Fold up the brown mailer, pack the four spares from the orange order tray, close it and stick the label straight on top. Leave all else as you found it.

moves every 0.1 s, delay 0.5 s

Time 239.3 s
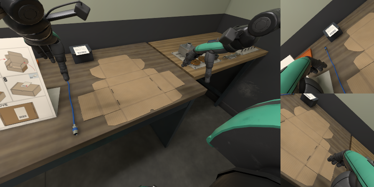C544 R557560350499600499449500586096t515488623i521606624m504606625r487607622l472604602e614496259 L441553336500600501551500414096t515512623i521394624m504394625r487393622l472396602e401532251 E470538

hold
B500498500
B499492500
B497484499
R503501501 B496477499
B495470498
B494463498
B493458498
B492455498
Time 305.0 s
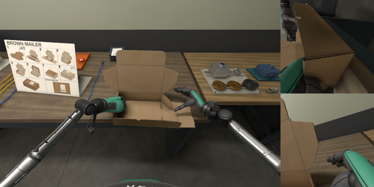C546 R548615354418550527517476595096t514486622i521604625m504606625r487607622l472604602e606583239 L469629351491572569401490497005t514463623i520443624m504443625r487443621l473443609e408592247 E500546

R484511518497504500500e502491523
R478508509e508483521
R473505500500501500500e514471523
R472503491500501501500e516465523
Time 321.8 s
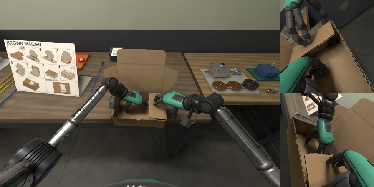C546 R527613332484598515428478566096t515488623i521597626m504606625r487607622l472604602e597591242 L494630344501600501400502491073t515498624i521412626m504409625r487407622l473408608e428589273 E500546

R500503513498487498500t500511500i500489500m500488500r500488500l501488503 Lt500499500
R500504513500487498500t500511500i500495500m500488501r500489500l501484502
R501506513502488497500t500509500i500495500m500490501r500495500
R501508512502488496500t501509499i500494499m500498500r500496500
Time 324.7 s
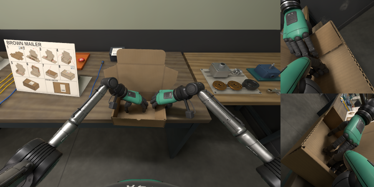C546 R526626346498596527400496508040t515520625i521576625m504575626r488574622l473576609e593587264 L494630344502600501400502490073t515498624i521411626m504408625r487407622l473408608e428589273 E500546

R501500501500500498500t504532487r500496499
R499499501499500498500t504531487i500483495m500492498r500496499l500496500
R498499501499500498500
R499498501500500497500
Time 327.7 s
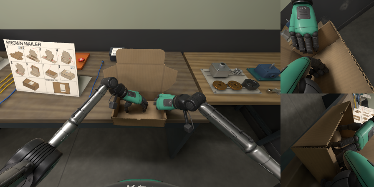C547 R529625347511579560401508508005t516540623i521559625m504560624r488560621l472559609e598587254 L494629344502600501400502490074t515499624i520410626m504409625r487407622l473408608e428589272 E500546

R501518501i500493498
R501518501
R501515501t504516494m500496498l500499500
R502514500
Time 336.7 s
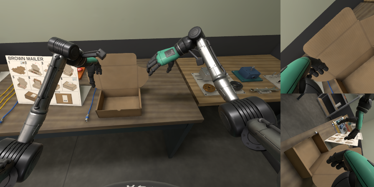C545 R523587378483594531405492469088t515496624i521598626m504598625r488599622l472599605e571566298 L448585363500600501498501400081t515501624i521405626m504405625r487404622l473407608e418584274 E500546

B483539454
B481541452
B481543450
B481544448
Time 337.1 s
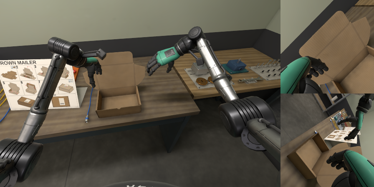C545 R523587378483594531405492469088t515496624i521598626m504598625r488599622l472599605e571566299 L448585363500600501498501400081t515501624i521405626m504405625r487404622l473407608e418584273 E500546

B480545446
B479547444
B478548443
B478549442
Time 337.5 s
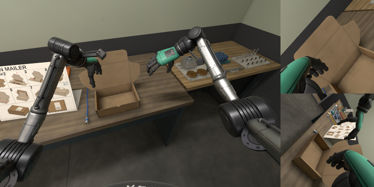C545 R523587378483594531405492469088t515496624i521598626m504598625r488599622l472599605e571566299 L447585363500600501498501400081t515501624i521405626m504405625r487404622l473407608e418584273 E500546

B478550441
B478551440
B478551440
B478551440
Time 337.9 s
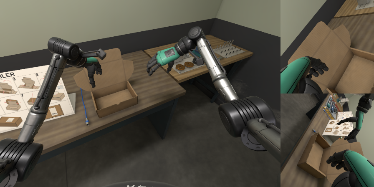C545 R523587378482594531405492469088t515496624i521598626m504598625r488599622l472599605e571566300 L447585363500600501498501400081t515501624i521405626m504405625r487404622l473407608e418584273 E500546

B477551439
B477551439
B478551440
B478550441
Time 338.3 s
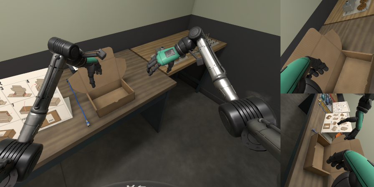C545 R523587378483594531405492469088t515496624i521598626m504598625r488599622l472599605e571566300 L448585363500600501498501400081t515501624i521405626m504405625r487404622l473407608e419584274 E500546

B478549442
B479548443
B480547445
B480546446
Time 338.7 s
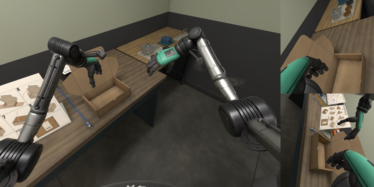C545 R523587378483594531405492469088t515496624i521598626m504598625r488599622l472599605e571566300 L447585363500600501498501400081t515501624i521405626m504405625r487404622l473407608e418584274 E500546

B480544448
B481542450
B482540453
B482539455
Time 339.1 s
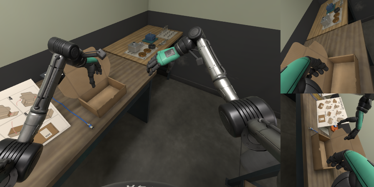C545 R523587378483594531405492469088t515496624i521598626m504598625r488599622l472599605e571566300 L448585363500600501498501400081t515501624i521405626m504405625r487404622l473407608e419584274 E500546

B483536457
B485534460
B486531463
R501500501499499500500 B486528466
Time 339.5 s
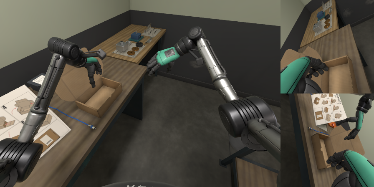C545 R523587378483594531405492469088t515496624i521598626m504598625r488599622l472599605e571566300 L448585363500600501498501400081t515501624i521405626m504405625r487404622l473407608e419584274 E500546

B488526469
R501500500500500500500 B489523472
B490520476
B492517480
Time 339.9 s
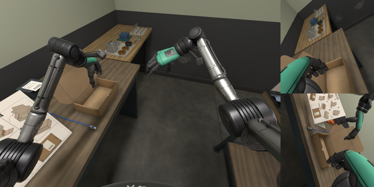C545 R523587378483594531405492469088t515496624i521598626m504598625r488599622l472599605e571566299 L448585363500600501498501400081t515501624i521405626m504405625r487404622l473407608e418584274 E500546

B494515483
B495511486
B496508490
B497505494
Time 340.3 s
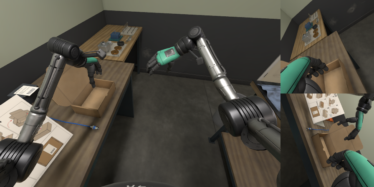C545 R523587378483594530405493469088t515496624i521598626m504598625r488599622l472599605e571565299 L448585363500600501498501400081t515501624i521405626m504405625r487404622l473407608e418584274 E500546

hold
hold
hold
hold
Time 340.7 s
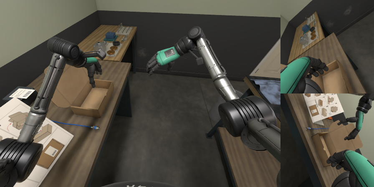C545 R523587378483594530405493469088t515496624i521598626m504598625r488599622l472599605e571566298 L448585363500600501498501400081t515501624i521405626m504405625r487404622l473407608e418584274 E500546

hold
hold
hold
hold
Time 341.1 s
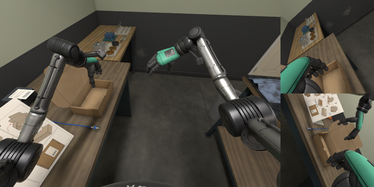C545 R523587378483594530405492469088t515496624i521598626m504598625r488599622l472599605e570566297 L448585363500600501498501400081t515501624i521405626m504405625r487404622l473407608e417584274 E500546

hold
E503500
E521500
E551500
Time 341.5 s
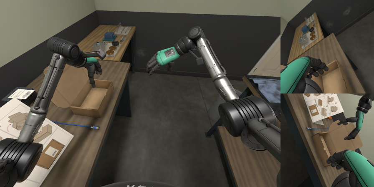C545 R523587378483594530405492469088t515496624i521598626m504598625r488599622l472599605e570566297 L448585363500600501498501400081t515501624i521405626m504405625r487404622l473407608e417584274 E500546

E586500
E614500
E627500
E623500
E602500
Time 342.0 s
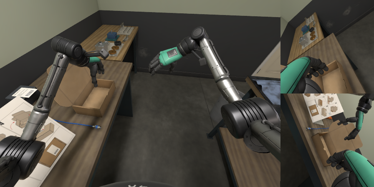C545 R529587377484594531404492473088t515496624i521598626m504598625r488599622l472599605e573566294 L453585365500600501494501400081t515501624i521405626m504405625r487404622l473407608e419584277 E502546

E567500
hold
hold
hold
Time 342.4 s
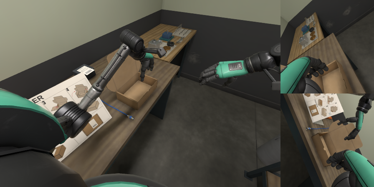C545 R591587349499594535402492518088t515496624i521598626m504598625r488599622l472599605e593566256 L517585372501600501450501413081t515501624i521405626m504405625r487404622l473407608e448584309 E529546

hold
hold
hold
hold
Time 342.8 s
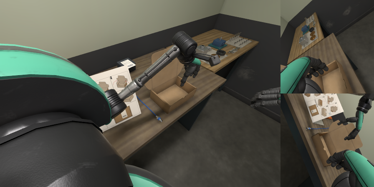C545 R621587319509594534411492546088t515496624i521598626m504598625r488599622l472599605e596566228 L557585362501600500427501431081t515501624i521405626m504405625r487404622l473407608e472584321 E545546

B504504500
B512512500
B519518500
B520519500
B514514500
hold
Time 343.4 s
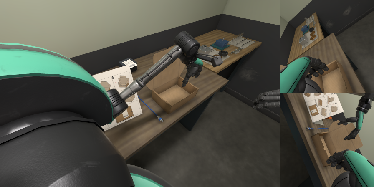C545 R622587318510594534412492546088t515496624i521598626m504598625r488599622l472599605e596566227 L558585361501600500427501432081t515501624i521405626m504405625r487404622l473407608e473584321 E546546

hold
hold
hold
hold
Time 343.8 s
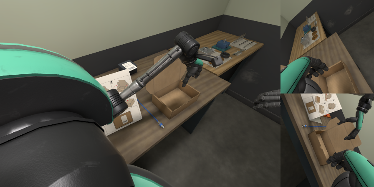C545 R622587317510594533412493547088t515496624i521598626m504598625r488599622l472599605e596566225 L558586361501600500427501432081t515501624i521405626m504405625r487404622l473407608e473584319 E546546

hold
hold
hold
hold
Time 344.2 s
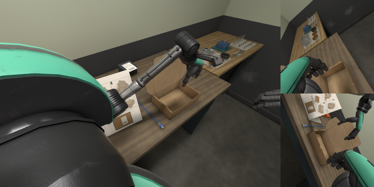C545 R622587318510594534412492546088t515496624i521598626m504598625r488599622l472599605e596566230 L558585362501600501427501432081t515501624i521405626m504405625r487404622l473407608e473584323 E546546

hold
hold
Le492493509
Le482483520
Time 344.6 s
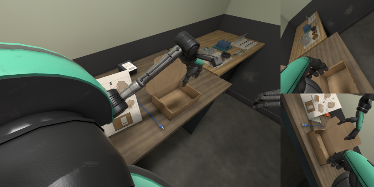C545 R622587317510594533412493546088t515496624i521598626m504598625r488599622l472599605e596566226 L558586361501600500427501432081t515501624i521405626m504405625r487404622l473407608e473584320 E546546

Le477476525
Le478473524
L500499499e480471523
L500499500e482470521
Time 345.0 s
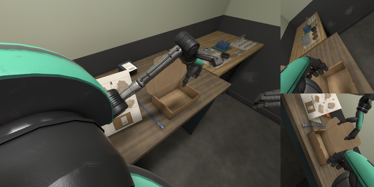C545 R622587318510594534412492546088t515496624i521598626m504598625r488599622l472599605e596566228 L558585361501600500427501432081t515501624i521405626m504405625r487404622l473407608e473584322 E546546

Le484469518
Le486469516
Le490475511
hold
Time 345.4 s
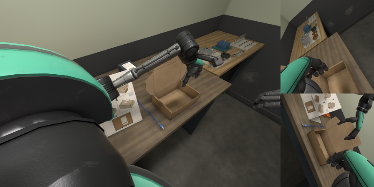C545 R622587318510594534412492546088t515496624i521598626m504598625r488599622l472599605e596566227 L558585361500600501427501432081t515501624i521405626m504405625r487404622l473407608e465575330 E546546

hold
hold
hold
L490495503501498500500
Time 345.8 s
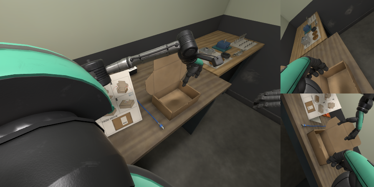C545 R622587318510594534412492546088t515496624i521598626m504598625r488599622l472599605e596566227 L558585361500600500427500432081t515501624i521405626m504405625r487404622l473407608e458562338 E546546

L478491506502495501500
L467485510503494502500
L461481513503493502500
L458476516503493502500
L458473517502494502500
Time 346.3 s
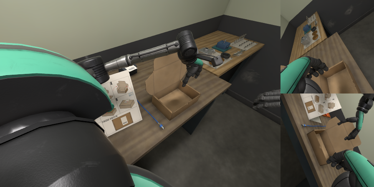C545 R622587318510594534412492546088t515496624i521598626m504598625r488599622l472599605e596566227 L558586361501600500427500432081t515501624i521405626m504405625r487404622l473407608e457560339 E546546

L459470519500495502500
L461468522499497502500
L463467524499498502500
L463468525
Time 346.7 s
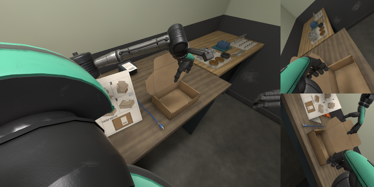C545 R622587318510594534412492546088t515496624i521598626m504598625r488599622l472599605e596566227 L546580365499600504433502426081t515501624i521405626m504405625r487404622l473407608e447555339 E546546

L462472527500499501500
L461477530501498501500
L458487530503496500500
L456498529505494499500
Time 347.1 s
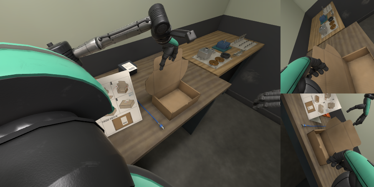C545 R622587318510594534412492546088t515496624i521598626m504598625r488599622l472599605e596566227 L528568373496600505438502421081t515501624i521405626m504405625r487404622l473407608e434546338 E546546

L454510525507492498500e464455469
L455518521509491497500
L455523518509491497500
L455527515508491498500
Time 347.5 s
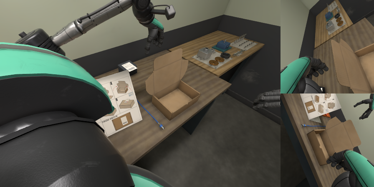C545 R622587318510594534412492546088t515496624i521598626m504598625r488599622l472599605e596566227 L512556384494600505440501420081t515501624i521405626m504405625r487404622l473407608e425537334 E546546

L455528513508492498500
L456529510507493498500
L455529508505493499500
L454529506504494499500
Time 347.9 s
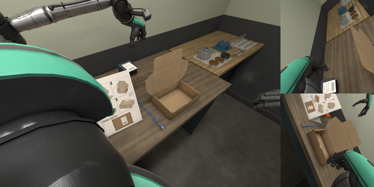C545 R622587318510594534412492546088t515496624i521598626m504598625r488599622l472599605e596566227 L493559396496599514449510415081t515501624i521405626m504405625r487404622l473407608e411520322 E546546

L454529504502496499500
L453529502501497499500
L453527501500498499500
L452526499498498499500
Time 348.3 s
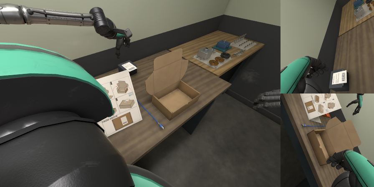C545 R622587318510594534412492546088t515496624i521598626m504598625r488599622l472599605e596566227 L474571401497597524460521411081t515501624i521405626m504405625r487404622l473407608e405509312 E546546

L452525498497500500500
L451525496496501500500
L451524495494502500500
L450522494493503500500
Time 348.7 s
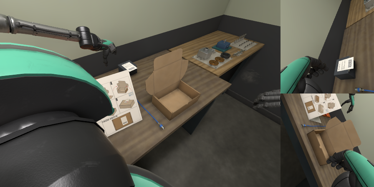C545 R622587318510594534412492546088t515496624i521598626m504598625r488599622l472599605e596566227 L455583403497596528466525409081t515501624i521405626m504405625r487404622l473407608e403507306 E546546

L451521493492504500500
L452520492491505500500
L455518491491506500500
L458515491491506500500
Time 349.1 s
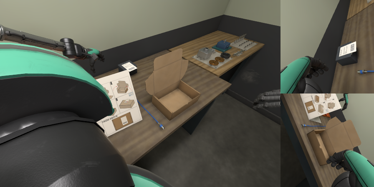C545 R622587318510594534412492546088t515496624i521598626m504598625r488599622l472599605e596566227 L435595402498597524467522408081t515501624i521405626m504405625r487404622l473407608e402506304 E546546

L465512492492505500500
L474509493493504500500
L486504496
hold
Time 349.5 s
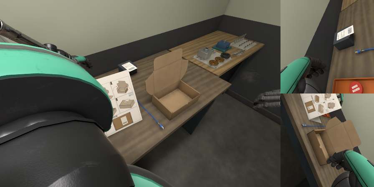C545 R622587318510594534412492546088t515496624i521598626m504598625r488599622l472599605e596566227 L414604399499599513461512408081t515501624i521405626m504405625r487404622l473407608e411500313 E546546

hold
hold
L500500500
hold
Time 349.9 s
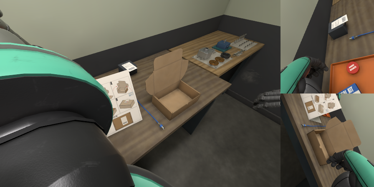C545 R622587318510594534412493546088t515496624i521598626m504598625r488599622l472599605e597566227 L399610395501600501454501411081t515501624i521405626m504405625r487404622l473407608e414506320 E546546

hold
L499500500
hold
L500500500
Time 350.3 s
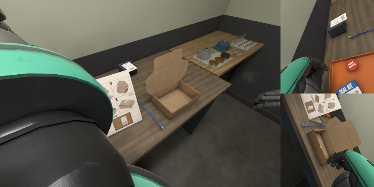C545 R622587318510594534412492546088t515496624i521598626m504598625r488599622l472599605e596566227 L398610395500600500454500411081t515501624i521405626m504405625r487404622l473407608e414506321 E546546

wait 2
L500513500t500494500i500504500m500505500r500504500l499501501
L500528500500501500500
L501542500i500504500m500505500r500504500
L501548501t500495500i500501500m500501500r500503500
L501547501500501500500t500499500i500502500m500501500
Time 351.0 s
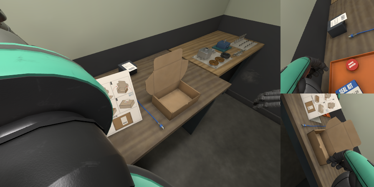C545 R622587318510594534412492546088t515496624i521598626m504598625r488599622l472599605e596566227 L398610395500600500454500411081t515501624i521405626m504405625r487404622l473407608e414507321 E546546

L501540500
L501531500t500502500
L500523500
L500517500
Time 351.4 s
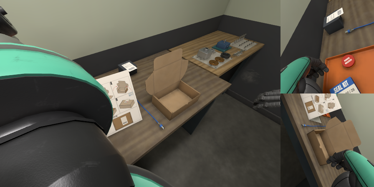C545 R622587318510594534412492546088t515496624i521598626m504598625r488599622l472599605e596566227 L398623395501600500453500412071t515496624i521409626m504410625r487408622l472408608e412515323 E546546

L500514499
L500508500
hold
hold
